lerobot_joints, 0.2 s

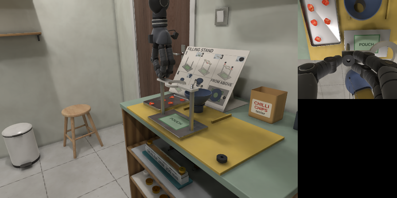R joints 119 16 -138 83 -53 32 -87, 909 -150 209, 0 0 -100, -46 -89 0, 21, tips 0 -22 177, 15 22 178, -15 20 178. Torso joints 725. Base. Camera 232 -606 386, 74 58 -34, 60 -80 -5
{"j1.pos": 119.1, "j2.pos": 16.2, "j3.pos": -138.5, "j4.pos": 82.9, "j5.pos": -53.4, "j6.pos": 31.7, "j7.pos": -87.5, "grip.pos": 14, "thumb_x.pos": 0.0, "thumb_y.pos": -22.2, "thumb_z.pos": 177.0, "index_x.pos": 15.2, "index_y.pos": 21.8, "index_z.pos": 178.2, "middle_x.pos": -15.2, "middle_y.pos": 20.2, "middle_z.pos": 178.0, "t1.pos": 725.0, "forward.pos": 0.0, "left.pos": 0.0, "turn_left.pos": 0.0}

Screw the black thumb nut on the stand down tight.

{"j1.pos": 118.3, "j2.pos": 16.9, "j3.pos": -136.9, "j4.pos": 82.5, "j5.pos": -55.2, "j6.pos": 31.0, "j7.pos": -80.7, "grip.pos": 3, "thumb_x.pos": 0.0, "thumb_y.pos": -19.6, "thumb_z.pos": 176.9, "index_x.pos": 15.2, "index_y.pos": 18.8, "index_z.pos": 177.7, "middle_x.pos": -15.2, "middle_y.pos": 19.2, "middle_z.pos": 177.9, "t1.pos": 725.0, "forward.pos": 0.0, "left.pos": 0.1, "turn_left.pos": 0.0}
